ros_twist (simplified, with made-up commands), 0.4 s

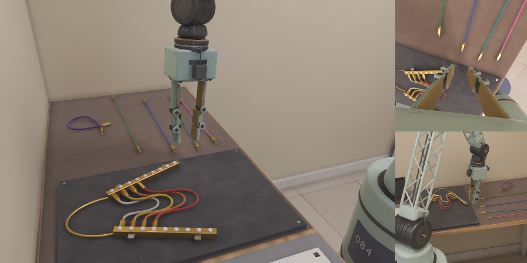R 498 -386 94, 8 10 -99, -98 -16 -10, 46. Base. Camera 751 384 547, -31 -82 -48, -94 34 2

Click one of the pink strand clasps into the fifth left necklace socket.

twist: {linear: {x: -0.199, y: -0.129, z: 0.002}, angular: {x: -0.23, y: 0.10, z: -0.25}}
gripper: {position: 0.046}
cmd_vel: {linear: {x: 0.000, y: 0.000}, angular: {z: 0.000}}
